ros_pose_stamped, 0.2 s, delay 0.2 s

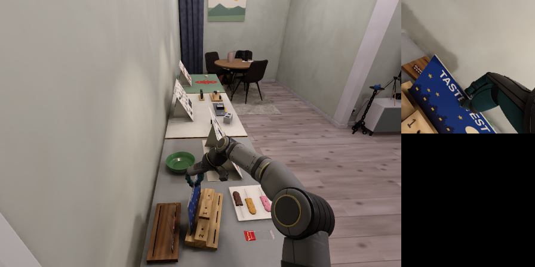R 588 139 210, 12 5 -99, 12 99 6, 0, tips 13 32 104, 18 44 105, 3 42 105. Base. Head -4 30. Camera 30 152 758, 86 -6 -50, -7 -100 0
pose: {position: {x: 0.5881, y: 0.1389, z: 0.2095}, orientation: {x: 0.060, y: 0.996, z: 0.029, w: 0.060}}
gripper: {position: 0.0000}
thumb: {thumb_x: 0.0128, thumb_y: 0.0322, thumb_z: 0.1042}
index: {index_x: 0.0178, index_y: 0.0439, index_z: 0.1047}
middle: {middle_x: 0.0031, middle_y: 0.0422, middle_z: 0.1054}
base: {forward: 0.0000, left: 0.0000, turn_left: 0.000}
head: {pan: -0.069, tilt: 0.525}

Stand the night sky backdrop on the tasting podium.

pose: {position: {x: 0.5851, y: 0.1398, z: 0.2042}, orientation: {x: 0.060, y: 0.996, z: 0.029, w: 0.060}}
thumb: {thumb_x: 0.0122, thumb_y: 0.0431, thumb_z: 0.1003}
index: {index_x: 0.0173, index_y: 0.0388, index_z: 0.1027}
middle: {middle_x: 0.0033, middle_y: 0.0378, middle_z: 0.1035}
base: {forward: 0.0002, left: 0.0002, turn_left: 0.000}
